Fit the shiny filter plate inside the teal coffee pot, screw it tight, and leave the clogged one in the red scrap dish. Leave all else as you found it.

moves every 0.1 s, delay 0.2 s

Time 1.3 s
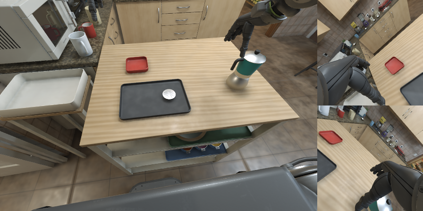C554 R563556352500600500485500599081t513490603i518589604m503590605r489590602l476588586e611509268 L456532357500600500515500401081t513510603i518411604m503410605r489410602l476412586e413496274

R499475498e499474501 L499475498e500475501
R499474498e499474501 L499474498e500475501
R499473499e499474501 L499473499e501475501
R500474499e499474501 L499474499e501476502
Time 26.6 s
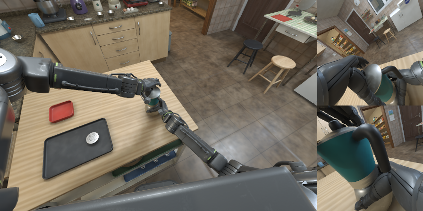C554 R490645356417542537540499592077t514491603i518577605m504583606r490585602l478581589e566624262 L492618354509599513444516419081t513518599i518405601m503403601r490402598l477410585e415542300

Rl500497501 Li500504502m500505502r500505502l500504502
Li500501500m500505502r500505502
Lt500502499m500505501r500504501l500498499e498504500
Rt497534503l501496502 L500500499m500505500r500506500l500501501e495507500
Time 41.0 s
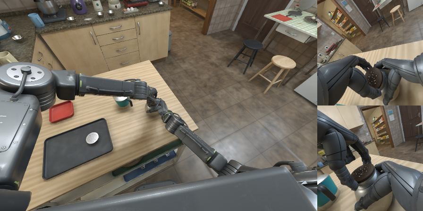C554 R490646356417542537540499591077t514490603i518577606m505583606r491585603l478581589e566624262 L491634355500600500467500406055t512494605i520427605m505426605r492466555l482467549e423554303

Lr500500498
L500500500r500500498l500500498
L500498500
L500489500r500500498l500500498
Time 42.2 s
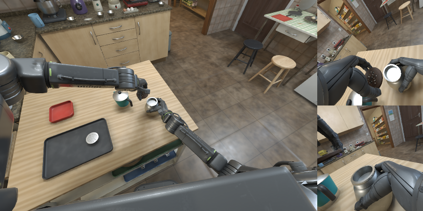C554 R490645356417542537540499591077t514490603i518577606m505583606r491585603l477581589e566624262 L476618354500600500480500402054t512493604i520427605m505427605r492466548l482465543e412544298

L421500496500477500500r500499499e462498470
L421501496499477501500
L421501496499477501500
L421500496499477501500
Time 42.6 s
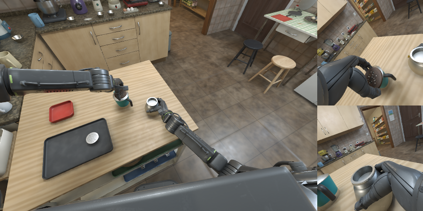C554 R490645356417542537540499591077t514490603i518577606m505583606r491585603l477581589e566624262 L449617353501600501508501400054t512493604i520427605m505427605r492465547l482465543e397542288

L422500496500477501500e474501469
Rl501498501 L422500496500477501500e478500471
L422500496500477500500e482500474
L422500496500477500500e484504476
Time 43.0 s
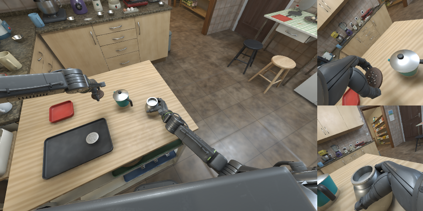C554 R490645356417542537540499591077t514490603i518577606m505583606r491585603l477581589e566623262 L421617352500600500535500406054t512493604i520427605m505427605r492465547l482465543e386543277

L422500496500478501500e487504479
L423499496500478501500e491503485
L424501496500477501500e494503489
L428504496500476501500e498506498
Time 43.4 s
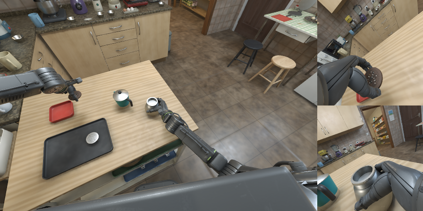C554 R490645356417542537540499591077t514490603i518577606m505583606r491585603l478581589e566624262 L394617351501600500559500419054t512493604i520427605m505427605r492465547l482465543e380544268

L434511497500477501500e501509503
L447522498500483501500e503515507
Re499500500 L461533498e504523508
L478543499500496501500
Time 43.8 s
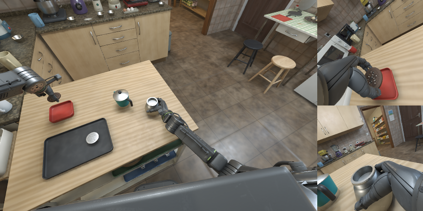C554 R490645356417542537540499591077t514490603i518577606m505583606r491585603l478581589e567624262 L368620350501600500579499439054t512493604i520427605m505427605r492465547l482465543e379546265

L491546499
L499540500
L502530500
L502516500
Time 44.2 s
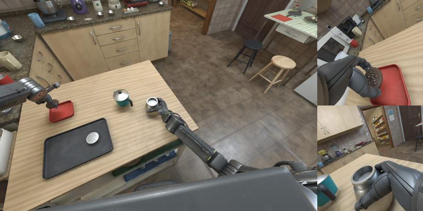C554 R490645356417542537540499591077t514490603i518577606m505583606r491585603l478581589e567624262 L360634350501600499583499444054t512493604i520427605m505427605r492465547l482465543e381554268

hold
hold
hold
hold
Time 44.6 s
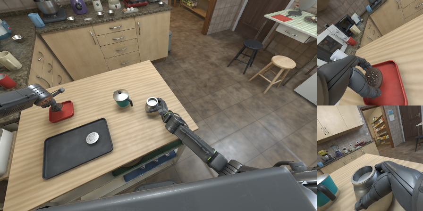C554 R490645356417542537540499591077t514490603i518577606m505583606r491585603l478581589e567624262 L360640350500600500583500444054t512493604i520427605m505427605r492465547l482465543e382558271

hold
hold
L502499499
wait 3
L503508501
L504516502
L504522503
L503522502
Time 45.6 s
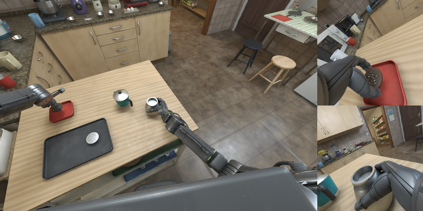C554 R490645356417542537540499591077t514490603i518577606m505583606r491585603l478581589e567624262 L361641350500600500583500444054t512493604i520427605m505427605r492465547l482465543e382558271

L502520501
L502517500t501491500i499505500m500505499r500499500
L501510500t500497500i500502500m500502500
L501504499500499500500t500501500i500499500m500499500r500501500
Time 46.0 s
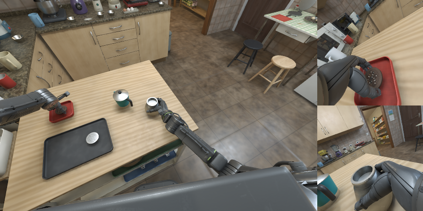C554 R490645356417542537540499591077t514490603i518577606m505583606r491585603l478581589e567624262 L361649351500600500583500444054t512493604i520427605m505427605r492465547l482465543e385563274

Lt500501500i500498500m500498500r500501500
Lt500501500i500498500m500497500
Lt500502500i500497500m500497500
Lt500506500i500494500m500493501r500500501l500500501
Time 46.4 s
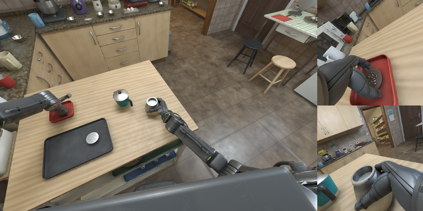C554 R490645356417542537540499591077t514490603i518577606m505583606r491585603l478581589e566624262 L362651351500600500583500444057t512496604i520426605m505426605r492465547l482465543e386565275

Lt500508500i500490500m500489501r500500503
Li500493500m500488500r500501503l500502504
L500501500500500500500i500498500m500490500r500501505l500501503
L500499500m500494499l501501504
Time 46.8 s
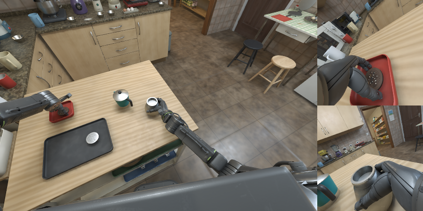C554 R490645356417542537540499591077t514490603i518577606m505583606r491585603l478581589e566624263 L362651351500600500583500444069t512501604i520419606m505421605r492465548l482465543e386565275

L501491499m500497500r500500503l501501503e498492500
L503480498m501500500r499500503l501501503
L511470492500503500500m500505500
L520467485500508500500m500506500r500500501l500500501
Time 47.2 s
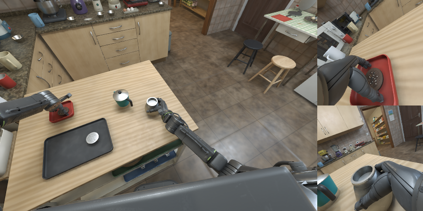C554 R490645356417542537540499591077t514490603i518577606m505583606r491585603l478581589e567624262 L362651351500600500583500444078t512504604i520417606m505411605r492466553l482467548e386564275

L532473476500516500500
L541480470500524500500
L550488464500530500500
L555493460500532499500
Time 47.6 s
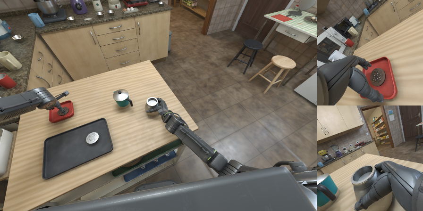C554 R490645356417542537540499591077t514490603i518577606m505583606r491585603l478581589e567624262 L367641346500600500578500438075t512504604i520417606m505417605r492466555l482467550e380557267

Rm499486500r501494501l499497501 L558496458500532499500
L559496457499532499500
Rl500498501 L559496457499532499500
Rl500491503 L559496458499532499500
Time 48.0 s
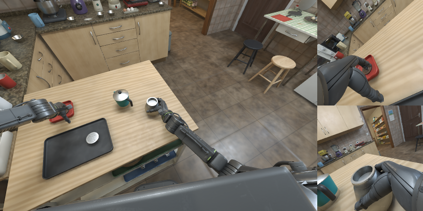C554 R490645356417542537540499591077t514490603i518577606m504583606r491585603l478581589e567624263 L385637333499600501551501414075t512504604i520417606m505417605r492466555l482467550e373554253

L556497460500531499500
Rl500499500 L550498464500528499500
Rm499486499l501493502 L540502471500523499500
L529506479500517500500
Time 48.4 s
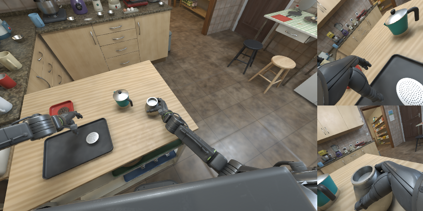C554 R490645356417542537540499591077t514490603i518577606m504583606r491585603l477580590e566624263 L405636319499600500515500401075t512504604i520417606m505417605r492466555l482467550e371555242

L518511487499510500500
L511513492
L505510496
hold
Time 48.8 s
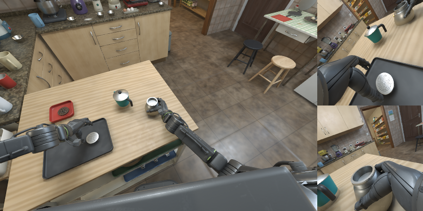C554 R490645357417542537540499591077t514490603i518577606m504583606r491585603l477580590e566624263 L416638311499600501492500400075t512504604i520417606m505417605r492466555l482467550e371556240

hold
hold
L501506500
L501512500
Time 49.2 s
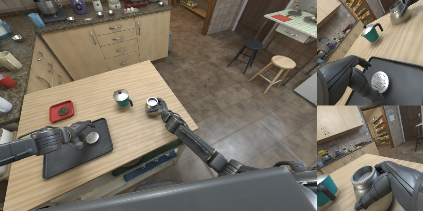C554 R490645357417542537540499591077t514490603i518577606m504583606r491585603l477580590e566624263 L417640310500600500491500400075t512504604i520417606m505417605r492466555l482467550e371556241

Rl502492503 L501518500
L500519500t501497500i500502500m500503500
L501517499t501495500i500504500m500506500
Rl501498501 L501513499t500495500i500504500
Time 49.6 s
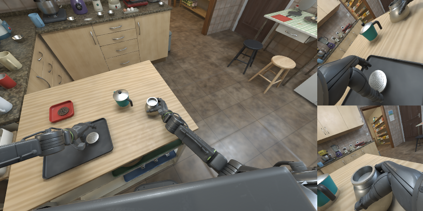C554 R490645357417542537540499591077t514490603i518577606m504583606r491585603l477580590e566624263 L417645310500600500491500400075t512504604i520417606m505417605r492466555l482467550e371558243

L501507499t500495500i500504500m500505500
Lt500495500i500504500m500505500
Lt500495500i500504500m500505500
Lt500495500i500504500m500505500
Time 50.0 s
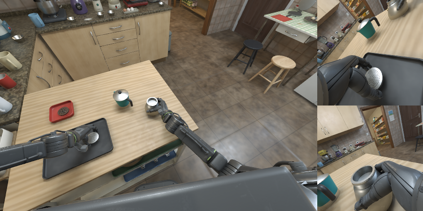C554 R490645356417542537540499591077t514490603i518577606m504583606r491585603l478581589e566624263 L417649310500600500491500400062t513498604i520423606m505424605r492466555l482467550e372560245

L501500500t499500500i500504500m500500501
Li500504500
Lt500498500i500499500m500501500
Lt501491500i500501500m500504499r500500499l500500499
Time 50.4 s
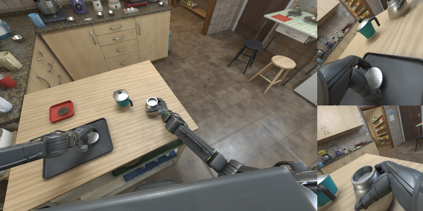C554 R490645356417542537540499591077t514490603i518577606m504583606r491585603l478581589e566624263 L417649310500600500491500400057t512496604i520427606m505426606r492466555l482467550e372560245

Lt501487500i499503500m500506499r500500498l500500498
Lt501487500i499506500m500506499r500500497l501500498
Lt501487499m500507499l501500498
Lr500500498l501500498
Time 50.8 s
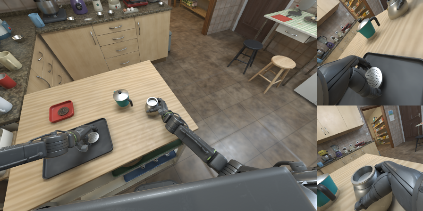C554 R490645356417542537540499591077t514490603i518577606m504583606r491585603l478581589e566624263 L417649310500600500491500400055t513494605i520426606m505427605r492466554l482467548e372560245

Lr500500498l500500498
L501498500i500506500r500500498l500500498
L502490501
L506482503r500500498l500499498
L519475511
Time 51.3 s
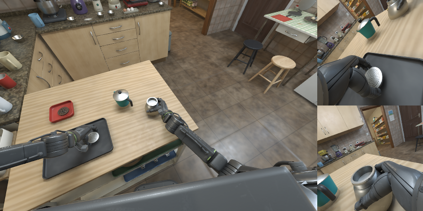C554 R490645356417542537540499591077t514490603i518577606m504583606r491585603l478581589e566624263 L418649310500600500491500400054t513493604i520427606m505427605r492467551l483467545e372560245

L533473520
L547476529500500500500i499506500r500499499l500499499
L555479534
L560483535
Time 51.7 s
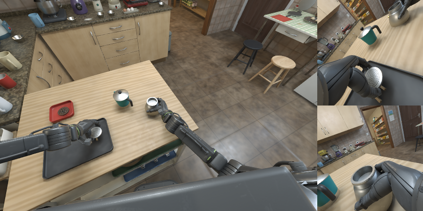C554 R490645357417542537540499591077t514490603i518577606m504583606r491585603l478581589e567624263 L425641315500600500491500400054t513494604i520427606m505427605r492467549l482466544e373559248

L561484536r499499499l500499499e532503562
L561484536e537501560
L561484537e543499558
L561484536e546498553
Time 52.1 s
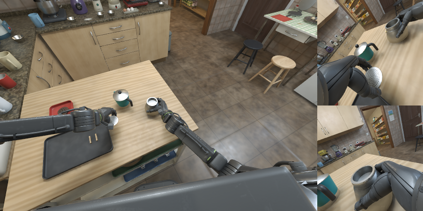C554 R490645356417542537541499591077t514490603i518577606m504583606r491585603l478581589e566624263 L445635327500600500492500400054t513494604i520427606m505427605r492465548l482465543e381560268

L561484536501499500500r500499499e548497548
L560484536e551497543
L559484536
L554486533
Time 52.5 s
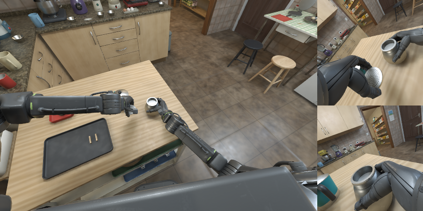C554 R490645356417542537541499591077t514490603i518577606m504583606r491585603l478581589e566624262 L466630340499600500492500400054t513494604i520427606m505427605r491465547l482465542e396559287

L547488528
L537494522
L526501516e528504511
L516507510e520505507
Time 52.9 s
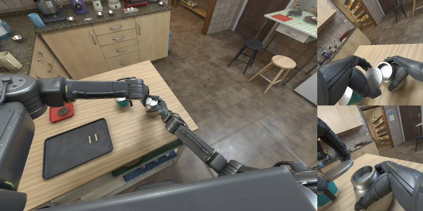C554 R490645356417542537541499591077t514490603i518577606m504583606r491585603l478581589e566624262 L485625351499600500493500400054t513494604i520427606m505427605r491464547l482465542e414559299

L508511505e511506503
L503509502e505505501
Rt496535503l502498501
hold
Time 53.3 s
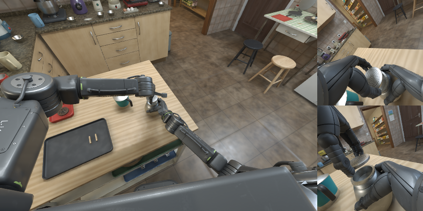C554 R490645356417542537540499591077t514490603i518577606m504583606r491585603l478581589e566624262 L491627355499600500492500400054t513494604i520427606m505427605r491464547l482465542e422561302

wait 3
L499500499
L498500499
hold
hold
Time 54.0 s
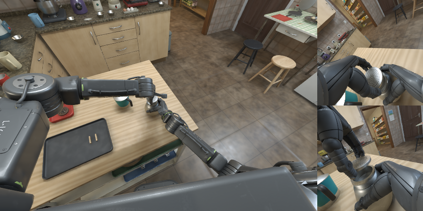C554 R490645356417542537540499591077t514490603i518577606m504583606r491585603l478581589e566624262 L491628355500600500492500400054t513494604i520427606m505427605r491464547l482465542e423561302

L500500500
hold
Lt499488499i500506500
Rm500486500r500494501l500498501 L500502499
L500507499
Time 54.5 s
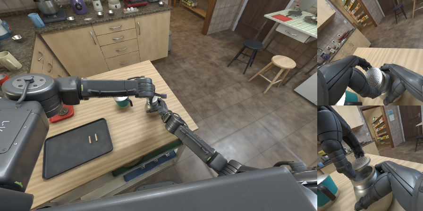C554 R490645356417542537540499591077t514490603i518577606m504583606r491585603l478581589e566624262 L490628355500600500492500400054t513494604i520427606m505427605r491464547l482465542e422561302

L500510499
L499511500
L500509500t502488500
L500509499
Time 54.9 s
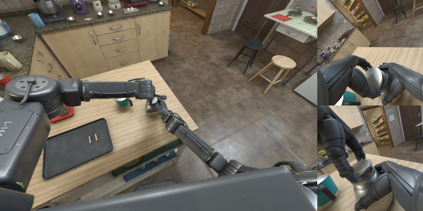C554 R490645356417542537540499591077t514490603i518577606m505583606r490585603l478581589e566624262 L490631355500600500492500400054t512494604i520427606m505427605r491464547l482465542e423563302

L500506499
hold
hold
L500500500
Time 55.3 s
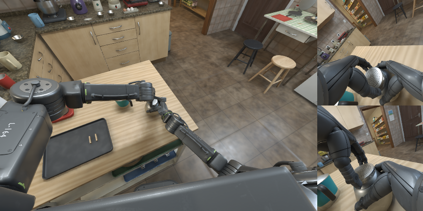C554 R490645356417542537540499591077t514490603i518577606m505583606r490585603l478581589e566624262 L490634355500600500492500400054t513494605i520427605m505427605r491464547l482465542e423565302

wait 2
L500500499500499500500t500494500i500503500m500503500
Lt500499500i500499500m500499500
L500500499500499500500t500501500
L500499500t500501500i500498500m500498500
L497490500t500502500i500498500m500498500
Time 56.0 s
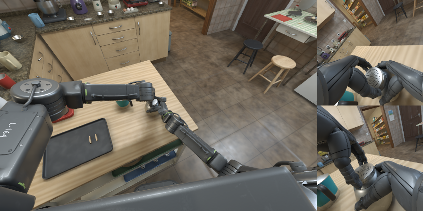C554 R490645356417542537540499591077t514490603i518577606m505583606r490585603l478581589e566624262 L490634355500600500493500400055t513495605i520426605m505427605r491464547l482465542e423565302

L492481502t500501500i500499500m500499500
L475474505500503500500t500506500i500495500m500495500r500501501l500501501e477479495
L456473509500506500500t500511500i500489500m500489500r500502503l501502502
L440476513500508500500t500513499m500487500r500501505l500501503
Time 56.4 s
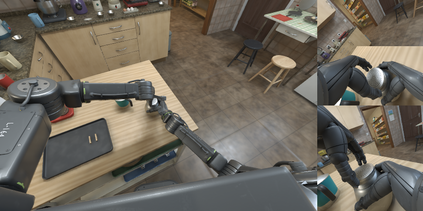C554 R490645356417542537540499591077t514490603i518577606m505583606r490585603l478581589e566624262 L489631355500600500494500400059t513496605i521424605m505424605r491464547l482465542e422563302

L431480515500509500500i499493499l500501503
L431484515500509500500r500500502l500501505e456484474
L435486514500509500500r500500502e464486476
L447490512500508500500e474489481
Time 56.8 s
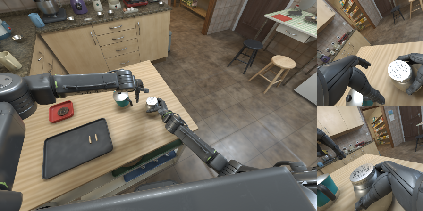C554 R490645356417542537540499591077t514490603i518577606m505583606r490585603l478581589e566624262 L471623360500600500485500401081t513509604i520413605m505411606r492466551l482466545e408556296

L459495509500506500500r500500502e483494487
L474503506r500500502e491498492
L486508503l501500501e496503496
Rm499486499r501494501l501497501 L494508501
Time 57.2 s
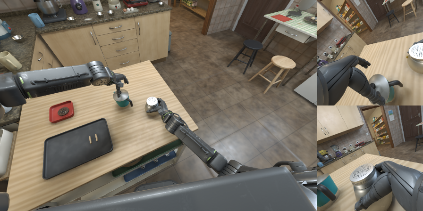C554 R490645356417542537541499591077t514490603i518577606m505583606r490585603l478581589e566624262 L451619364500600500475500403081t513510603i520411604m505411605r492466553l482467549e397552289

Lr500500501
hold
Rl501499500
hold
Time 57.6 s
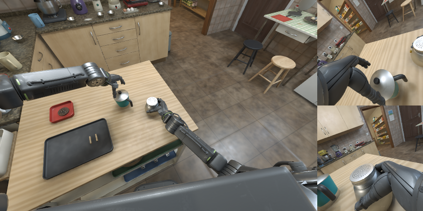C554 R490646356417542537541499591077t514490603i518577606m504583606r490585603l478581589e566624262 L447622365500600500474500403081t513510603i520411604m505411605r492466555l482467550e396554288

Rl501490503 L501500499
hold
L502500499
hold
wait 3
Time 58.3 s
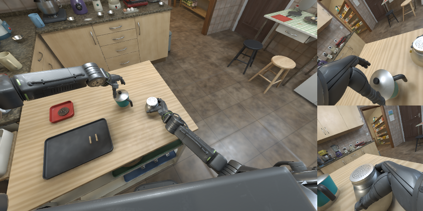C554 R490646356417542537540499591077t514490603i518576606m504583606r491585603l478580590e566624262 L448622365500600500474500403081t513510603i520411604m505411605r492466555l482467550e396554288

Li500499500
Lt500503499i500495498m500498499r500500502
Lt500510495i499488494m499492496r499499514l500501506
Lt498515491i498484490m499485491r497477537l498493526
Lt498516489i498484489m498484489r495442536l495463537
Lt500511490i499488490m499490492r499432518l490433516
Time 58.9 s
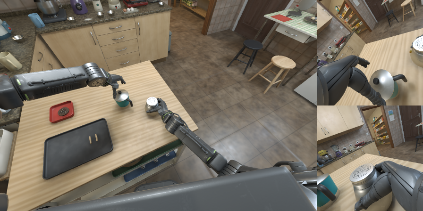C554 R490646356417542537540499591077t514490603i518576606m504583606r491585603l478580590e566624262 L448622365500600500474500403081t513517600i519404601m505405603r491466565l483468555e396554288

Li500493494m499493494r501452498l493437492
Li500495494r502475491
Li500496495r501488493l501488489
Li500496495m500499499r500494496l501496496
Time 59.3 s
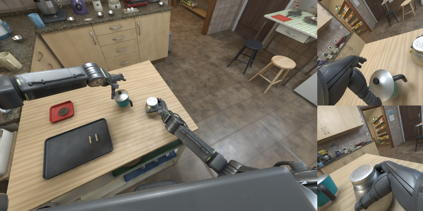C554 R490646356417542537540499591077t514490603i518576606m504583606r491585603l478580590e566624262 L448622365500600500474500403081t512531589i517392594m504391592r489398593l473402577e396554288

L501501500500502500500t500497503i500510507m500504503r500504503l501500501
L501504500500507500500t500492508i500509507m500510508r500511509l502506507
L500510499500514500500t500489509i500509506m500511508r500511508l502509509
L500516499500521500500i500506504m500505504r500505504l501504505
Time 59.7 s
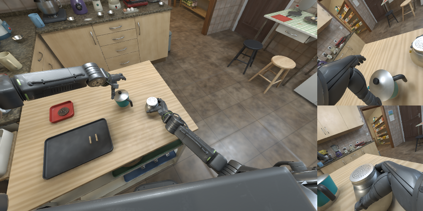C554 R490646356417542537540499591077t514490603i518576606m504583606r491585603l478580590e566624262 L448622365500600500473500404081t512529591i517394594m503392593r490393591l475396571e396554288

L499521499500524500500t500497503i500503502m500500499r500503501l500504503
L500526499500519500500t500499499i500507503m500502500
L500530499500512500500t500504496i500504502m500503502r500503502l500502502
L500528499t500499500i500505503m500504503r500504503l500505505
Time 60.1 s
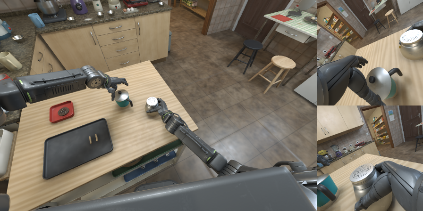C554 R490646356417542537540499591077t514490603i518576606m504583606r491585603l478580590e566624262 L448628365500600500451500413081t512520599i517401599m503399598r490401597l476404579e397556288

L500522500t500497502m500503503
L500512500i500504503m500504503r500505503
Lt500496502i500505503m500505503r500505503l501505503
Lt500497502m500505503r500505502l501505503
